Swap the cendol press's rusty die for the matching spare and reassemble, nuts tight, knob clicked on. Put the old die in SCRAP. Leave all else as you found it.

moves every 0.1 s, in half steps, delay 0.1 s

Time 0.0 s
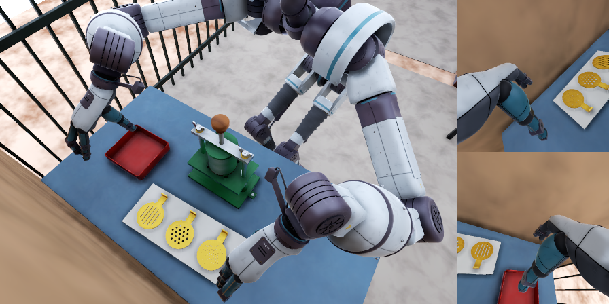C558 R411651359500600500423500436119t521486652i530630654m506630655e404641480 L506660281500600501578500563119t522514652i530370654m506370654e616675311

hold
R500496500 L500496500
R500486500e506510490 L500488500e502486500
R500474500e511512485 L500474500e506470500
R502464501e515502484 L502462500e507458502
R502454501e515488486 L502452501e504452501
R500444500e515480484 L500444502e500448500
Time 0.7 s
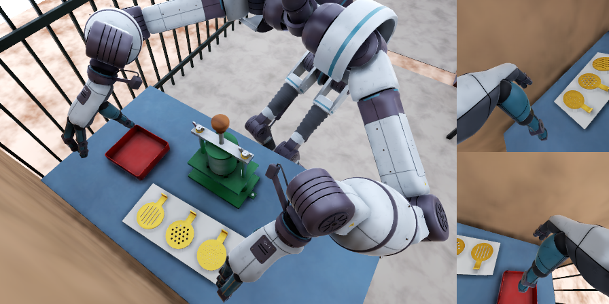C558 R411648359500600500423500436119t521486652i530630654m506630655e406642478 L505656281500600501578500563119t522514652i530370654m506370654e616670310

R500440500e515474484 L500440500e500444498
R500444500500500502500e513470486 L498444500e500446500
R500450500e512468491 L500450500498500500500e502450501
R500454500e511468493 L500452500e503454503
R500448500e511466493 L500450500e500452502
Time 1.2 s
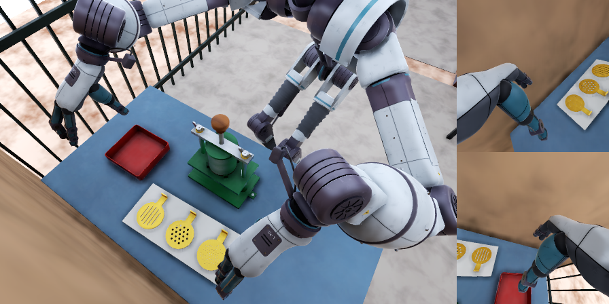C558 R411632359500600500423499436119t521486652i530630654m506630655e409635474 L506641282500600500578500563119t522514652i530370654m506370654e616656310

R502448500e511466493 L500450500e500450502
R500450500e511464493 L500450500e502450501
R500456500e510466498 L500456500e503454503
R498456500e510464498 L500456500e503454503
R500456500e512466497 L500456500500500502500e503454503
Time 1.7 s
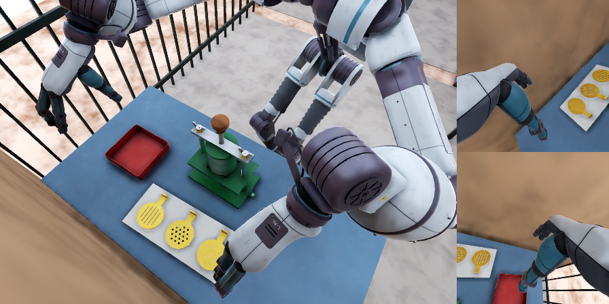C558 R411621359499600500423499436119t521486652i530630654m506630655e412626473 L506629282500600500578500563119t522514652i530370654m506370654e616643311

R500456500498500500500e512466497 L500452500e503452503
R502454500e514466497 L500454500e501452504
R500454500e514464497 L500454500e501452506
R500454500e515462494 L500456500e503450505
R500462500e517466496 L500460500e504452507
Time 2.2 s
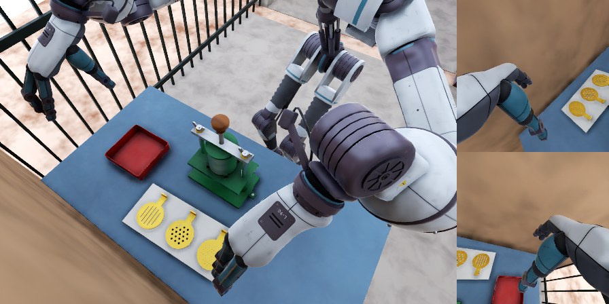C558 R411608359499600499423499436119t521486652i530630654m506630655e415617472 L506617282499600500578501563119t522514652i530370654m506370654e616632312

R500466500502500500500e520470497 L500466500e504454509
R500472500e523472500 L500472500e507456513
Re522486499 L501486498501500498500e507466511
R500502498 L500498498e503484505
R498510499502500500500e509514494 L498508500
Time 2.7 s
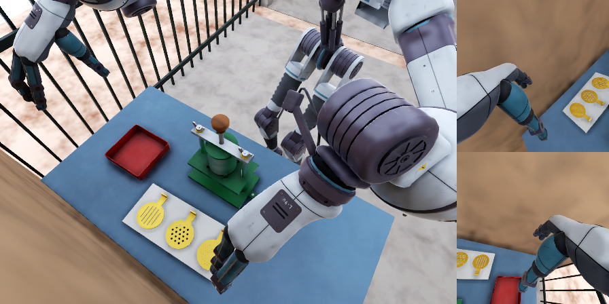C558 R411600359500600499423499436119t521486652i530630654m506630655e420610471 L506608281499600500578500563119t522514652i530370654m506370654e618620314

hold
hold
hold
hold
B499499503
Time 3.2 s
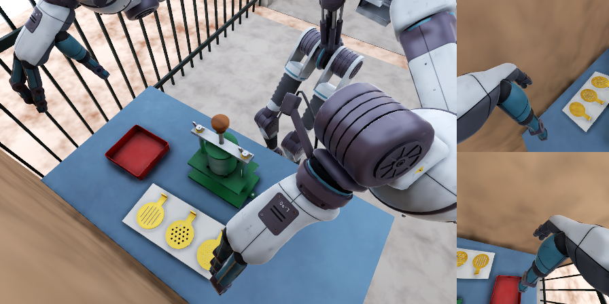C558 R411601359500600500423500436119t521486652i530630654m506630655e421612471 L505610281500600501578499563119t522514652i530370654m506370654e618620314

B498496512
B496490528
B493483546
B491478560
B490475569
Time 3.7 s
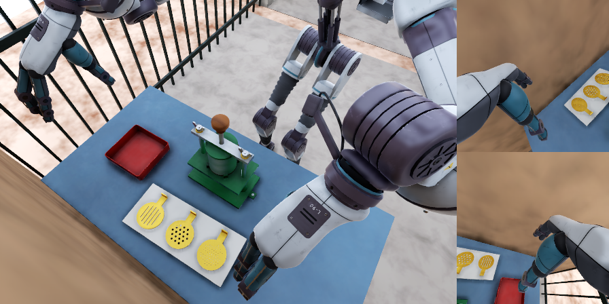C558 R416601354500600500426500432119t521486652i530630654m506630655e420612464 L514610280500600501575499566119t522514652i530370654m506370654e628620321

B490474573
B490474573
B490476567
B492479557
B494485543
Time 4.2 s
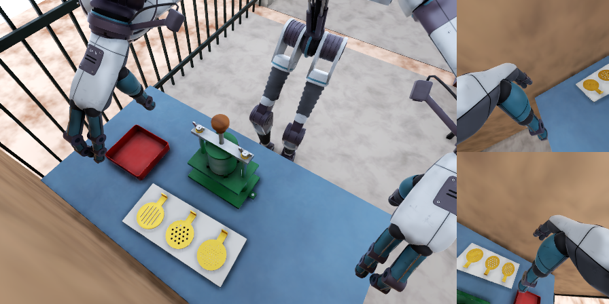C558 R445601332500600500445500416119t521486652i530630654m506630655e423612439 L558609285499600501556500583119t522514652i530370654m506370654e659620352

B496491526
L499502496
hold
R500502498500500498500
hold
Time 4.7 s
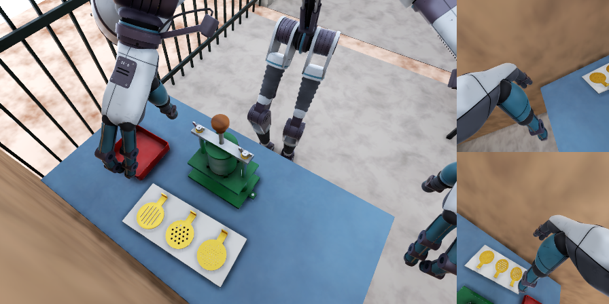C558 R459601325499600500454500411119t521486652i530630654m506630655e425612431 L576609290499600500547500588119t522514652i530370654m506370654e667620365

R500498502
hold
hold
hold
hold
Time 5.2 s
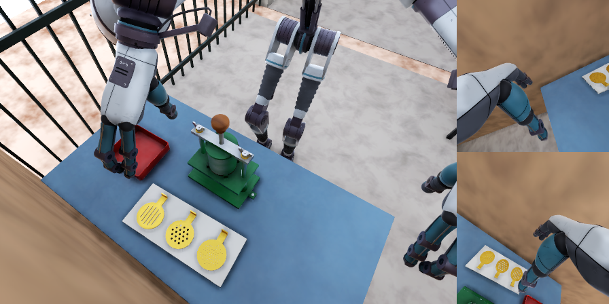C558 R459601325500600500454500411119t521486652i530630654m506630655e425612431 L576609290500600500547500588119t522514652i530370654m506370654e667620364

hold
hold
Re489486507
Re476468512 L500500500
Re469456518
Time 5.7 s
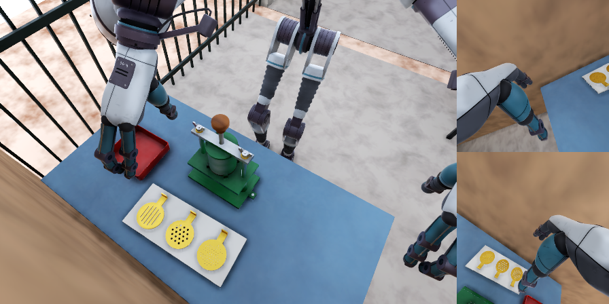C558 R459601325500600500454500411119t521486652i530630654m506630655e424611432 L576609290500600501547500588119t522514652i530370654m506370654e667620364

hold
hold
hold
hold
hold
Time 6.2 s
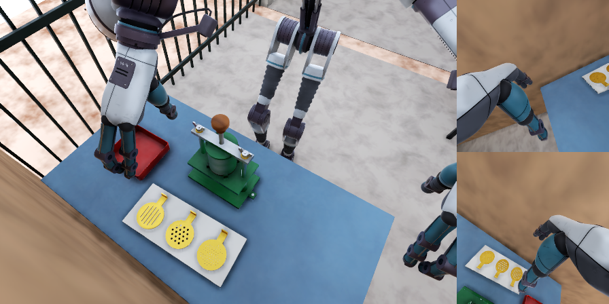C558 R459601325500600500454500411119t521486652i530630654m506630655e420606434 L576609290500600501547500588119t522514652i530370654m506370654e667620364

hold
R499506504t500502501i500498501m500497500 L487504507t500498501i500502501m500503500
R500512510498500500500t500505501i500495501m500495500e491506515 L471510516499502502500t500496501i500505501m500505500
R502522516496498499500t500504501m500495500e485514524 L445518526499506504500t500496501m500505500
R501526522494498500500t500505501m500499500 L428520534497508505500t500494501m500501500
R501536531494498500500t500501500m500498500 L414526544497508505500t500498500i500501500m500501500
